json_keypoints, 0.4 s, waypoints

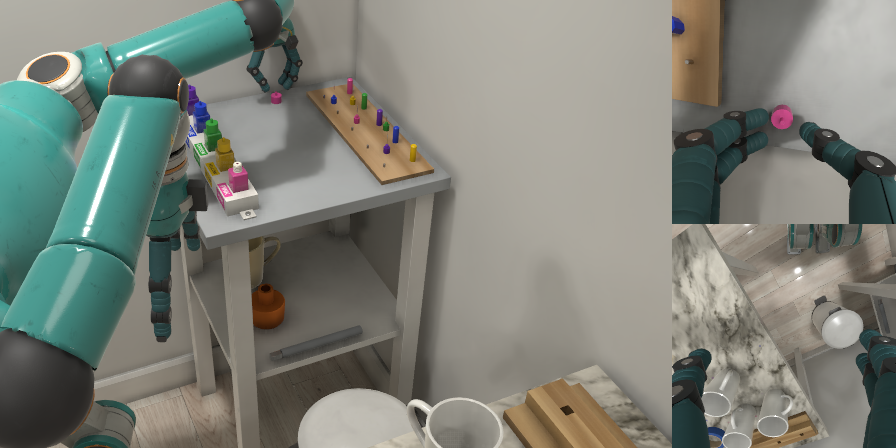R 331 -184 241, 0 0 -100, 0 100 0, 126, tips 0 -75 146, 12 74 147, -12 74 147. L 385 671 46, 1 -1 -100, -85 -53 0, 27, tips 0 23 146, 12 -22 147, -12 -22 146. Base. Camera 504 -875 847, 1 80 -60, 100 0 2
{"right": {"points": [331.0, -184.5, 360.8, 331.1, -257.5, 240.8, 331.0, -111.4, 240.9], "thumb": [0.0, -74.9, 145.6], "index": [11.5, 73.6, 146.7], "middle": [-11.5, 73.6, 146.7]}, "left": {"points": [384.2, 672.0, 165.9, 365.0, 658.3, 45.9, 405.0, 683.0, 45.9], "thumb": [0.0, 22.5, 145.5], "index": [11.5, -21.5, 146.9], "middle": [-11.5, -21.7, 146.4]}, "base": [0.0, 0.0, 0.000]}

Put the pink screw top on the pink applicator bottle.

{"right": {"points": [331.0, -184.4, 360.8, 331.1, -257.4, 240.8, 331.0, -111.3, 240.8]}, "left": {"points": [384.4, 671.4, 138.1, 365.1, 657.7, 18.0, 405.6, 682.7, 18.1], "thumb": [0.0, 22.6, 145.5], "index": [11.5, -22.0, 146.9], "middle": [-11.5, -22.3, 146.3]}, "base": [-0.1, 0.0, 0.000]}
